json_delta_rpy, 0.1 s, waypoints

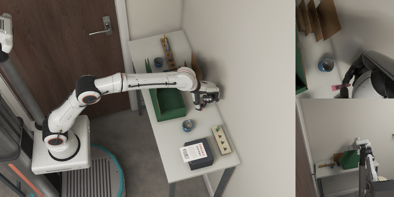R 804 44 117, 11 -36 -93, 77 62 -15, 0, tips 24 52 154, 27 77 157, 9 62 97, -14 58 87, -31 57 79. Base. Camera 470 -794 1541, 3 55 -84, 99 -12 -4

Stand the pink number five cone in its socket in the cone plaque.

{"arm": {"position": {"x": 20.7, "y": -73.8, "z": -10.4}, "rotation": {"roll": 0.9, "pitch": -1.7, "yaw": 0.7}, "thumb": {"thumb_x": 2.0, "thumb_y": 2.0, "thumb_z": -1.0}, "index": {"index_x": 0.3, "index_y": -2.0, "index_z": -1.0}, "middle": {"middle_x": 0.0, "middle_y": 0.0, "middle_z": -1.0}, "ring": {"ring_x": -0.1, "ring_y": 0.2, "ring_z": 0.6}, "little": {"little_x": 1.0, "little_y": 0.0, "little_z": -1.0}}, "base": {"forward": 0.1, "left": 0.0, "turn_left": 0.0}}
